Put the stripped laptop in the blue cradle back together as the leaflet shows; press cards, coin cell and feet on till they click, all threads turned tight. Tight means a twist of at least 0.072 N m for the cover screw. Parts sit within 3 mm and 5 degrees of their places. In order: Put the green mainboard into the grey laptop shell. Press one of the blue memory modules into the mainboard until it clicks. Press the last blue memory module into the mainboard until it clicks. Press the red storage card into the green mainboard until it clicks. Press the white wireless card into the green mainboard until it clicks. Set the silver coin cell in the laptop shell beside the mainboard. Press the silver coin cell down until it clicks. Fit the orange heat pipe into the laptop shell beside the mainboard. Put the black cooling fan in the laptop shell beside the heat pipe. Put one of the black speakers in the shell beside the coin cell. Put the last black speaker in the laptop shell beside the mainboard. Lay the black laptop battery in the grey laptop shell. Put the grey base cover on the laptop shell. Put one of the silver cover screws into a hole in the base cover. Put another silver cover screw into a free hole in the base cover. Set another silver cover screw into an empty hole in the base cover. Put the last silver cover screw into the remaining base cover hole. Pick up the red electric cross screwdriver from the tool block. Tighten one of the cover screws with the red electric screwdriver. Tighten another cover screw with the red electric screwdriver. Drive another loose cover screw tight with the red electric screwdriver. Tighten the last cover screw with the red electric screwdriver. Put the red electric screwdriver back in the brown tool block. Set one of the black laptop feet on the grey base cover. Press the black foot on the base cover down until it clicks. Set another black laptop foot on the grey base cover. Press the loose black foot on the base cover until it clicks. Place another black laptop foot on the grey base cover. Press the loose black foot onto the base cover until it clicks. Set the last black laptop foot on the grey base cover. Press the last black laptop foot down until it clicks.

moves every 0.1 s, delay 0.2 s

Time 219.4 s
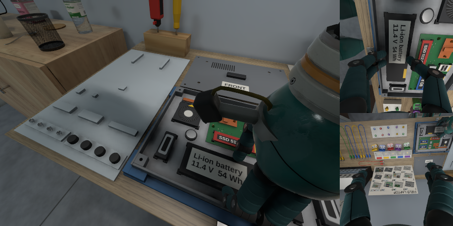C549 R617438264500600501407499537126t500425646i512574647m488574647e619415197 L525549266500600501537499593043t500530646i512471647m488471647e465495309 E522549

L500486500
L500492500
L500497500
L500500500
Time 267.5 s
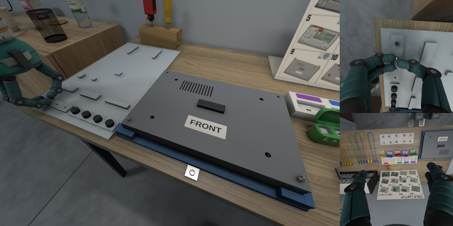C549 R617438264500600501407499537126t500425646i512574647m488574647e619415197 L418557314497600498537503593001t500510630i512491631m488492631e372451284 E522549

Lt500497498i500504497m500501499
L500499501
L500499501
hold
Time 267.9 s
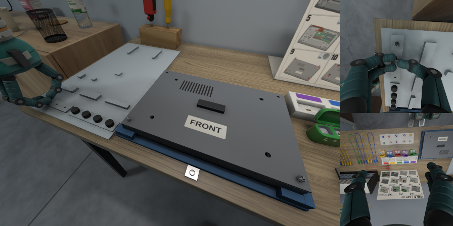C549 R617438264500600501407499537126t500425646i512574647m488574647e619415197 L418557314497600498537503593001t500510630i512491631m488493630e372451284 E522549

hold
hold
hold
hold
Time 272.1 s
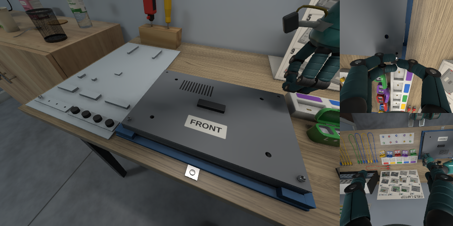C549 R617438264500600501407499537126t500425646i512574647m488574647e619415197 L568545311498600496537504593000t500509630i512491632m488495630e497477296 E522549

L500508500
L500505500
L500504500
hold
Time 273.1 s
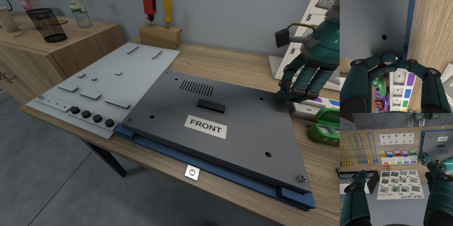C549 R617438264500600501407499537126t500425646i512574647m488574647e619415197 L568550310499600497537503593000t500509630i512491632m488495630e497479295 E522549

hold
Lt500499499
hold
hold
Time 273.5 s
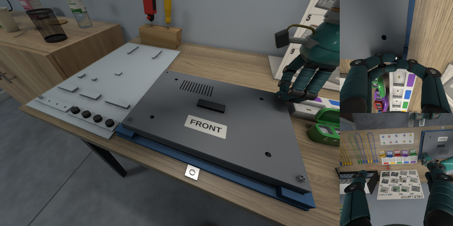C549 R617438264500600501407499537126t500425646i512574647m488574647e619415197 L568550310498600497537503593000t500509630i512491631m488495630e498479294 E522549

Li500505498
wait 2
Lt500499500i500502499
Lt500501500i500501500
Lt500502500i500498500m500498500
Lt500503500i500497500m500497500
Lt500504500i500496500m500496500
hold
L500500499i500499500m500496500
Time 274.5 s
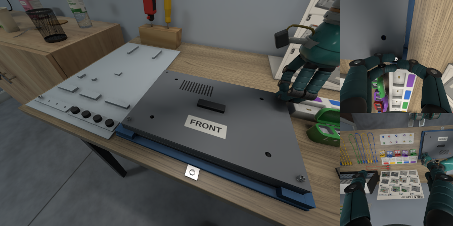C549 R617438264500600501407499537126t500425646i512574647m488574647e619415197 L568550311498600497536503593003t500511630i512489631m488493630e497480294 E522549

hold
Li500501499m500497501
hold
hold
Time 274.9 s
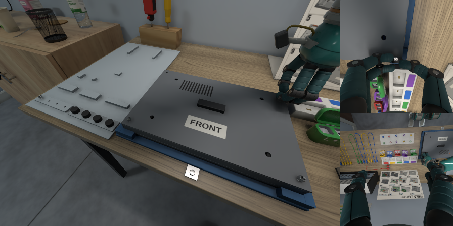C549 R617438264500600501407499537126t500425646i512574647m488574647e619415197 L568550310498600497537503593008t500513629i512487631m488489630e497480294 E522549

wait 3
L499490500
L495480500
L482476501
L467479501
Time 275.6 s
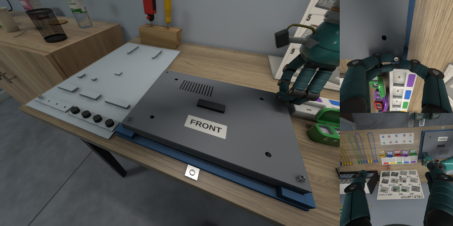C549 R617438264500600501407499537126t500425646i512574647m488574647e619415197 L567547310498600497537503593009t500514629i512487631m488488631e495478297 E522549

L454485502
L444493502
L438498502
L436500502498500501500
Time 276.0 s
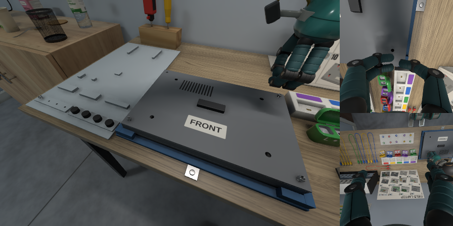C549 R617438264500600501407499537126t500425646i512574647m488574647e619415197 L552539311499600498537502593009t500514629i512487631m488488631e475477312 E522549

L436500502
L436500502
L437500502
L437501502
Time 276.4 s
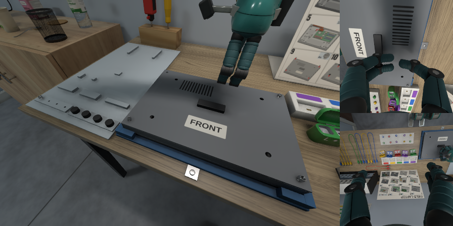C549 R617438264500600501407499537126t500425646i512574647m488574647e619415197 L527539312498600497536503593009t500514629i512487631m488488631e454478318 E522549

L437500502
L438500502
L438500502
L438500503
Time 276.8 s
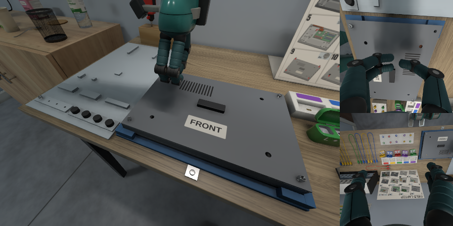C549 R617438264500600501407499537126t500425646i512574647m488574647e619415197 L500539313498600497537503593009t500514629i512487631m488488631e426476319 E522549

L438500503
L438500502
L438500502
L438500502
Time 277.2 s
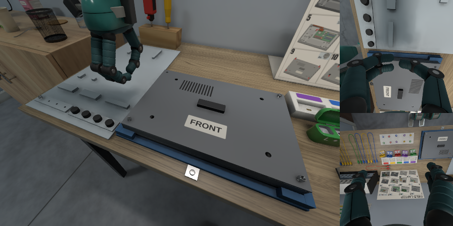C549 R617438264500600501407499537126t500425646i512574647m488574647e619415197 L472539314498600497537503593009t500514629i512487631m488488631e400470310 E522549

L437500502
L437500502
L438501503
L438504503
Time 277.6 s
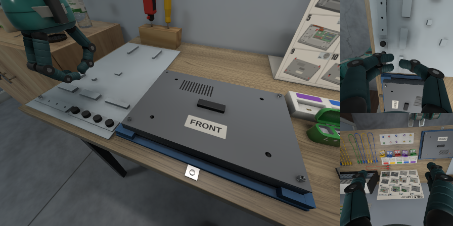C549 R617438264500600501407499537126t500425646i512574647m488574647e619415197 L441539314498600497537504593009t500514629i512487631m488488631e376452290 E522549

L446514502
L458527502
L475530502
L490525501
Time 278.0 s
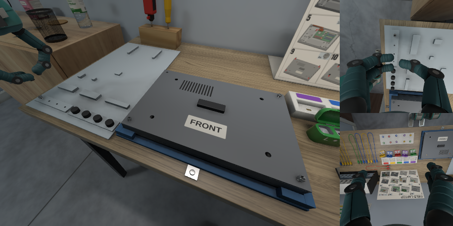C549 R617438264500600501407499537126t500425646i512574647m488574647e619415197 L418542315498600497537504593009t500514629i512487631m488488631e371441280 E522549

L498516500
hold
hold
hold
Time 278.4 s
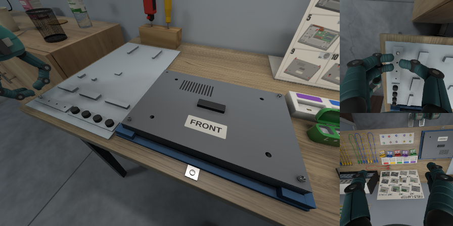C549 R617438264500600501407499537126t500425646i512574647m488574647e619415197 L412552315497600497537504593009t500514629i512487631m488488631e371445281 E522549

hold
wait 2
L499506502
L498512503501500500500
L499512502
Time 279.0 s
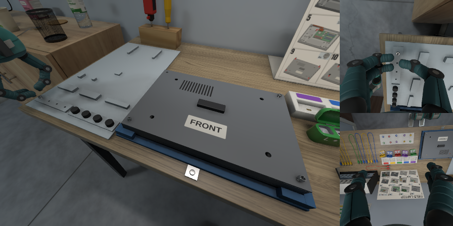C549 R617438264500600501407499537126t500425646i512574647m488574647e619415197 L411553316497600497537504593009t500514629i512487631m488488631e371446281 E522549

L500508501
L500504500
hold
hold
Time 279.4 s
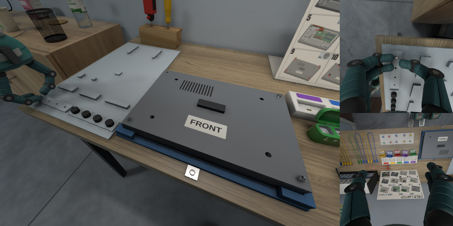C549 R617438264500600501407499537126t500425646i512574647m488574647e619415197 L411557316497600498537503593009t500514629i512487631m488488631e371449282 E522549

hold
hold
hold
L499500501
hold
L500500500
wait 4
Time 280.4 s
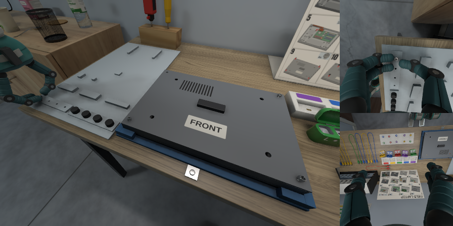C549 R617438264500600501407499537126t500425646i512574647m488574647e619415197 L411557317497600498537503593009t500514629i512487631m488488631e371449282 E522549

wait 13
L500500499
hold
hold
hold
hold
hold
hold
hold
L501501501
hold
L500500500
hold
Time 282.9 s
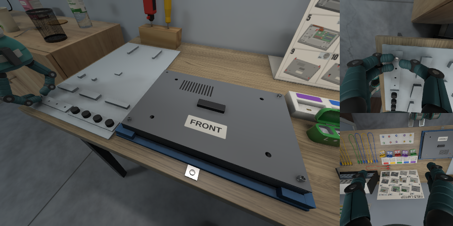C549 R617438264500600501407499537126t500425646i512574647m488574647e619415197 L411557316497600498537503593009t500514629i512487631m488488631e371449282 E522549

hold
L500500500
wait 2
Lt500495500i500505500m500505500
hold
Lt500495500i500505500m500505500
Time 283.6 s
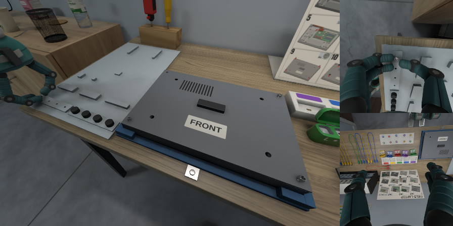C549 R617438264500600501407499537126t500425646i512574647m488574647e619415197 L411557316497600498537503593007t500513629i512488631m488488631e371449282 E522549

Lt500496500i500505500m500505500
Lt500500499i500502499m500501499
L500499500t500499498i500502498
hold
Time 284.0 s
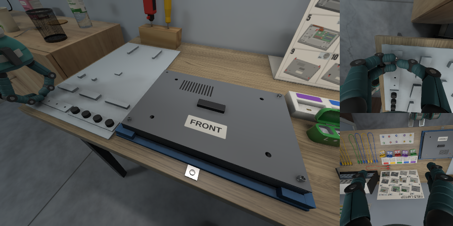C549 R617438264500600501407499537126t500425646i512574647m488574647e619415197 L411557316497600498537503593000t500509630i512491632m488494631e371449282 E522549

L500499500t500497499i500504498m500501500
L500499500
hold
hold
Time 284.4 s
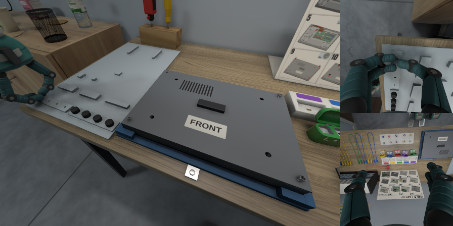C549 R617438264500600501407499537126t500425646i512574647m488574647e619415197 L411557316497600498537503593000t500509630i512491631m488494630e371448282 E522549

hold
hold
hold
L500496500
L500490500
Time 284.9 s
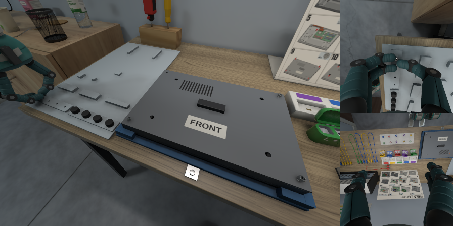C549 R617438264500600501407499537126t500425646i512574647m488574647e619415197 L411557316497600498537503593000t500509630i512491632m488495630e371448282 E522549

L502480500
L506471501
L520466505
L535468509
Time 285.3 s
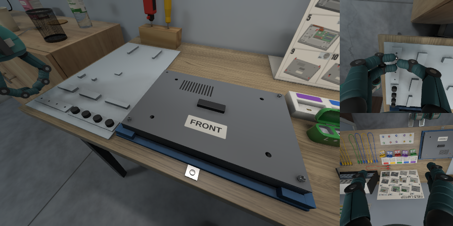C549 R617438264500600501407499537126t500425646i512574647m488574647e619415197 L412548317497600498537503593000t500509630i512491632m488495630e371443280 E522549

L548479512e509517522
L556491514e517529534
L559497515
L559500514
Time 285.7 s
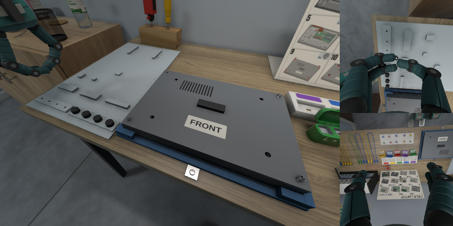C549 R617438264500600501407499537126t500425646i512574647m488574647e619415197 L432539321497600498537503593000t500509630i512491632m488495630e375450288 E522549

L559500515500500499500
L560500515
L559501514
L559501514e550519529
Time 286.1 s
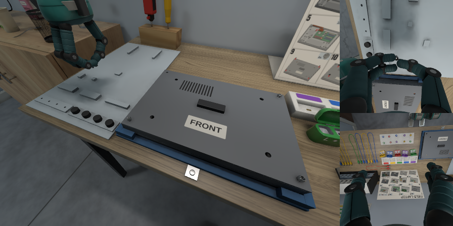C549 R617438264500600501407500537126t500425646i512574647m488574647e619415197 L458539328498600497537503593000t500509630i512491632m488495630e391465305 E522549

L559501514
L558500514
L554504513
L547507512
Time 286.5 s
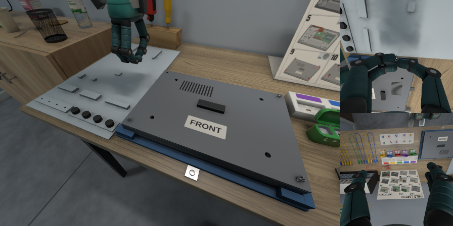C549 R617438264500600501407500537126t500425646i512574647m488574647e619415197 L481539333498600497537504593000t500509630i512491632m488495630e408471314 E522549

L530511507
L514512503
L504509501
hold
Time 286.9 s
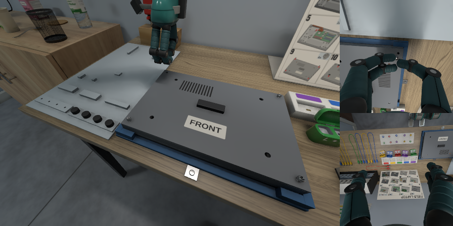C549 R617438264500600501407499537126t500425646i512574647m488574647e619415197 L497543338498600497537504593000t500509630i512491632m488495630e427476319 E522549

L500500500
hold
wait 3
L501506500
L502512500
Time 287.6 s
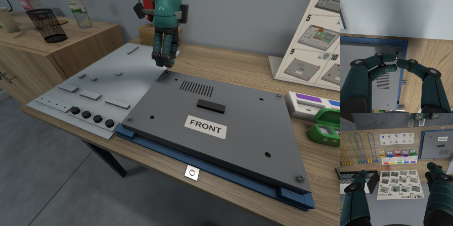C549 R617438264500600501407499537126t500425646i512574647m488574647e619415197 L498544338498600497537503593000t500509630i512491632m488495630e428477319 E522549

L501512500
L500508501
L500505500
L500504499
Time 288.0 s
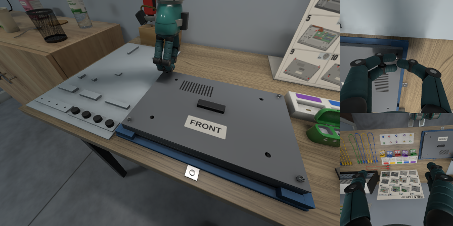C549 R617438264500600501407499537126t500425646i512574647m488574647e619415197 L499548338498600497537503593000t500509630i512491632m488495630e429479318 E522549

hold
L500501500
hold
hold
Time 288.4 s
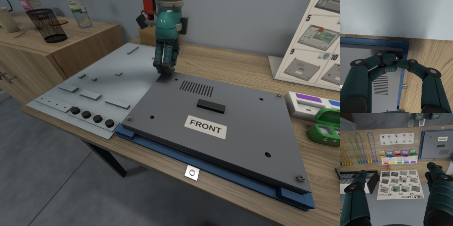C549 R617438264500600501407499537126t500425646i512574647m488574647e619415197 L499550338498600497537503593000t500509630i512491632m488495630e429480318 E522549

hold
L501501500500500501500t500498499
L501503500
hold
hold
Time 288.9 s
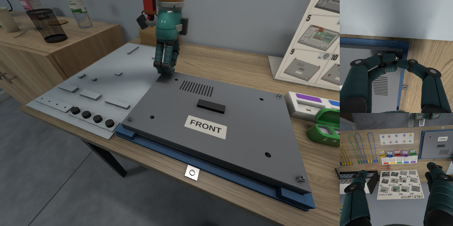C549 R617438264500600501407499537126t500425646i512574647m488574647e619415197 L499550338497600497537504593000t500509630i512491632m488495630e430480318 E522549

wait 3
Lt500499499i500502499
Lt500499500i500501500
Lt500502500i500498500m500498500
Lt500503500i500497500m500497500
Lt500505500i500495500m500495500
hold
Lt500502500m500496500
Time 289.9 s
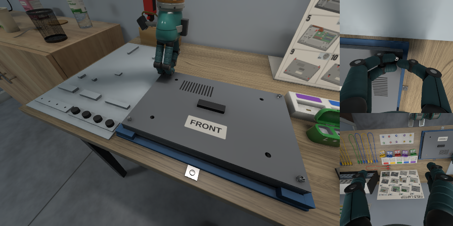C549 R617438264500600501407499537126t500425646i512574647m488574647e619415197 L499550338497600497537503593002t500511630i512490631m488494630e430480318 E522549

Li500500499
hold
hold
Li500501500m500499501
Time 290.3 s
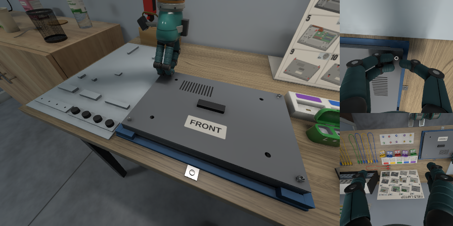C549 R617438264500600501407499537126t500425646i512574647m488574647e619415197 L499550338498600497537503593009t500514630i512487631m488488630e430480318 E522549

Lt500499499
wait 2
L500492500500498500500
L500483500500495500500
L500478501500486500500
L499479501500477501500
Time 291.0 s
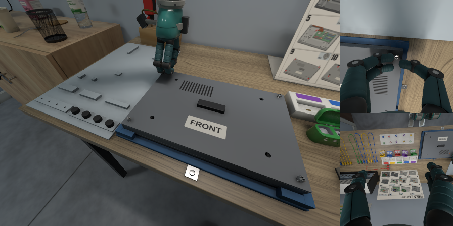C549 R617438264500600501407499537126t500425646i512574647m488574647e619415197 L499547338498600497533503594009t500514629i512487631m488488631e429479319 E522549

L499480503501470501500
L498481504501467500500
L498483505500467500500
L498484506500466501500
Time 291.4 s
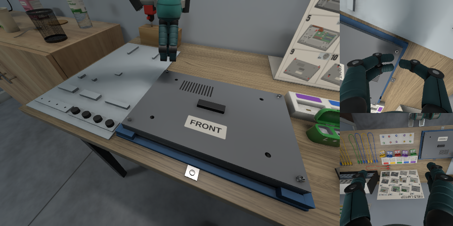C549 R617438264500600501407499537126t500425646i512574647m488574647e619415197 L498538339499600498492502600009t500513629i512487631m488488631e428475319 E522549

L499485508501466501500
L498486509501466500500
L497486510501466500500
L497486511501467501500
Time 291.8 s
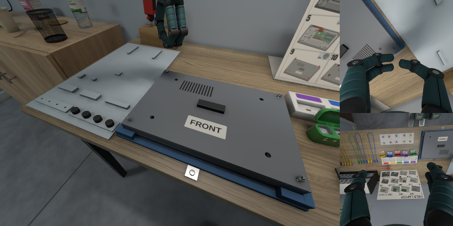C549 R617438264500600501407499537126t500425646i512574647m488574647e619415197 L498532342499600498450501587009t500513629i512487631m488488631e428474319 E522549

L497487512501468501500
L497488513502471500500
L497490512502479500500
L498492509501487501500
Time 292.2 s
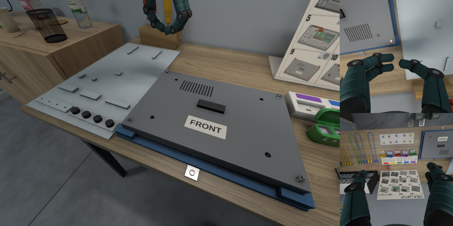C549 R617438264500600501407499537126t500425646i512574647m488574647e619415197 L496525347500600500412500548009t500513629i512487631m488488631e427471320 E522549

L499496505500493500500
hold
L500501500500500500500
hold
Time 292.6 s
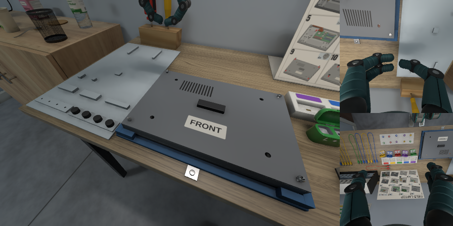C549 R617438264500600501407499537126t500425646i512574647m488574647e619415197 L495523350500600500407500536009t500513629i512487631m488488631e427470320 E522549

hold
B505504500
B513511500
B523518500
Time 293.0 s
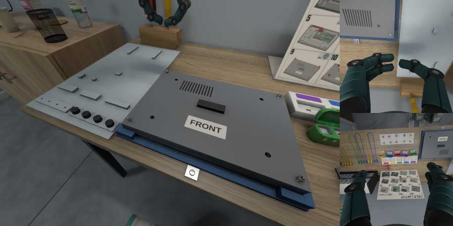C549 R617438264500600501407499537126t500425646i512574647m488574647e619415197 L496523350499600501407499536009t500513629i512487631m488488631e428470320 E522549

B531525500
B536530500
B539532500
B539532500
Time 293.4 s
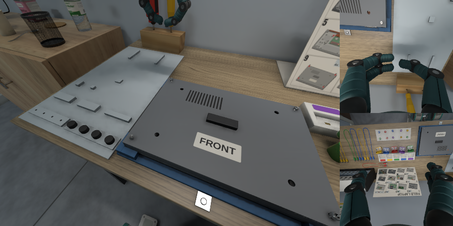C549 R617438264500600501407499537126t500425646i512574647m488574647e619415197 L496524350499600501407499537009t500513629i512487631m488488631e428470320 E522549

B538530500
B534527500
B527522500
B519516500
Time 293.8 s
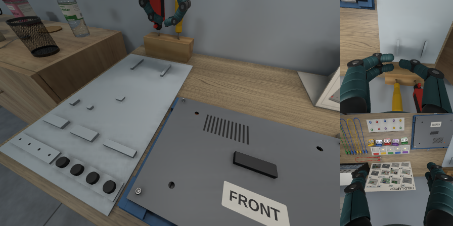C549 R617438264500600501407500537126t500425646i512574647m488574647e620415194 L496524350500600500407499537009t500513629i512487631m488488631e428470317 E522549

B510509500
hold
hold
hold
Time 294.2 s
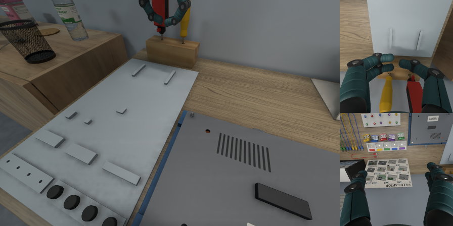C549 R617438264500600501407500537126t500425646i512574647m488574647e620415197 L496524350500600500407499537009t500513629i512487631m488488631e428470320 E522549

hold
hold
hold
hold
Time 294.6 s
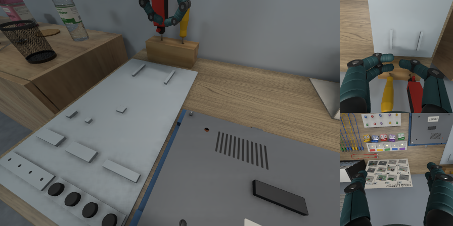C549 R617438264500600501407499537126t500425646i512574647m488574647e619415197 L496524350499600500407499537009t500513629i512487631m488488631e428470320 E522549

L500499500
hold
hold
Lt500502502i500498502m500497502
Lt500515512i500485511m500485511
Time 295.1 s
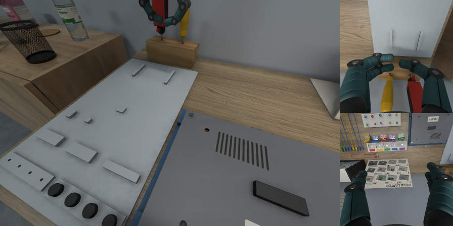C549 R617438264500600501407499537126t500425646i512574647m488574647e619415197 L496523350499600500407499537009t500513629i512487631m488488631e428470320 E522549

Lt500537519i500463518m500462518
Lt500550515i500449514m500449514
Lt500546505i500453505m500453505
Lt500531497m500470498
